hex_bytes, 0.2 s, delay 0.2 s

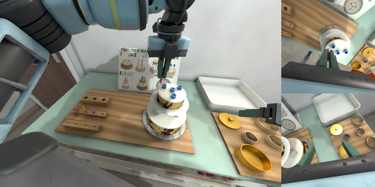R 368 247 155, 20 80 57, 94 1 -35, 88. L 79 184 301, 0 100 0, 100 0 6, 7. Base. Head 20 43. Camera 473, 0 68 73, 100 0 0

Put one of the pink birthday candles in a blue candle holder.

8008008008008008003337E494681E800800800F24800800800800800
